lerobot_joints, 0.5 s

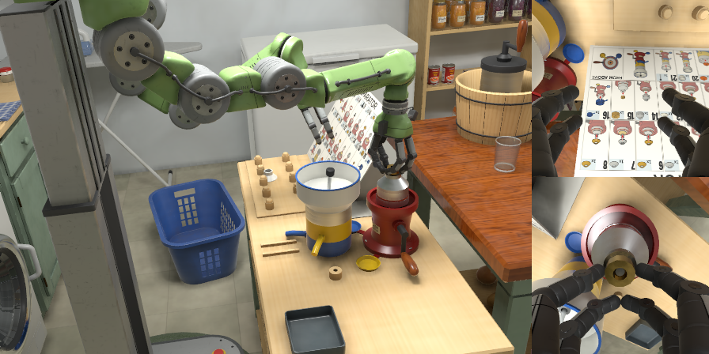R joints -16 46 28 18 139 118 -149, 644 -38 232, -6 -4 -100, 58 -81 0, 30, tips 19 -23 146, 18 23 146, -18 8 142, -18 -8 142. L joints 0 -21 58 84 135 127 45, 519 198 258, 34 0 -94, 1 100 0, 88, tips 18 52 146, 18 -52 147, -18 -52 147, -18 52 147. Torso joints 771. Base. Camera 222 -1206 856, 8 88 -46, 99 -13 -7
{"right_j1.pos": -16.4, "right_j2.pos": 46.4, "right_j3.pos": 27.8, "right_j4.pos": 17.8, "right_j5.pos": 139.0, "right_j6.pos": 117.7, "right_j7.pos": -148.9, "right_grip.pos": 24, "right_thumb_x.pos": 18.6, "right_thumb_y.pos": -23.1, "right_thumb_z.pos": 146.1, "right_index_x.pos": 18.4, "right_index_y.pos": 23.3, "right_index_z.pos": 146.4, "right_middle_x.pos": -18.4, "right_middle_y.pos": 7.8, "right_middle_z.pos": 141.8, "right_ring_x.pos": -18.4, "right_ring_y.pos": -7.6, "right_ring_z.pos": 142.1, "left_j1.pos": -0.1, "left_j2.pos": -20.7, "left_j3.pos": 58.2, "left_j4.pos": 83.9, "left_j5.pos": 134.9, "left_j6.pos": 126.8, "left_j7.pos": 44.7, "left_grip.pos": 70, "left_thumb_x.pos": 18.2, "left_thumb_y.pos": 51.9, "left_thumb_z.pos": 146.3, "left_index_x.pos": 18.4, "left_index_y.pos": -52.0, "left_index_z.pos": 146.8, "left_middle_x.pos": -18.4, "left_middle_y.pos": -51.5, "left_middle_z.pos": 146.8, "left_ring_x.pos": -18.4, "left_ring_y.pos": 51.9, "left_ring_z.pos": 146.7, "t1.pos": 770.7, "forward.pos": 0.0, "left.pos": 0.0, "turn_left.pos": 0.0}

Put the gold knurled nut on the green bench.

{"right_j1.pos": -16.4, "right_j2.pos": 47.1, "right_j3.pos": 24.6, "right_j4.pos": 21.5, "right_j5.pos": 139.3, "right_j6.pos": 120.1, "right_j7.pos": -127.9, "right_grip.pos": 33, "right_thumb_x.pos": 18.6, "right_thumb_y.pos": -29.1, "right_thumb_z.pos": 146.1, "right_index_x.pos": 18.4, "right_index_y.pos": 28.7, "right_index_z.pos": 146.3, "right_middle_x.pos": -18.4, "right_middle_y.pos": 28.0, "right_middle_z.pos": 146.3, "right_ring_x.pos": -18.4, "right_ring_y.pos": -27.9, "right_ring_z.pos": 146.6, "left_j1.pos": -0.1, "left_j2.pos": -20.7, "left_j3.pos": 58.2, "left_j4.pos": 83.9, "left_j5.pos": 134.9, "left_j6.pos": 126.8, "left_j7.pos": 44.7, "left_grip.pos": 70, "left_thumb_x.pos": 18.1, "left_thumb_y.pos": 51.9, "left_thumb_z.pos": 146.3, "left_index_x.pos": 18.4, "left_index_y.pos": -52.2, "left_index_z.pos": 146.8, "left_middle_x.pos": -18.4, "left_middle_y.pos": -51.7, "left_middle_z.pos": 146.9, "left_ring_x.pos": -18.4, "left_ring_y.pos": 51.7, "left_ring_z.pos": 146.7, "t1.pos": 770.7, "forward.pos": 0.1, "left.pos": -0.1, "turn_left.pos": 0.0}
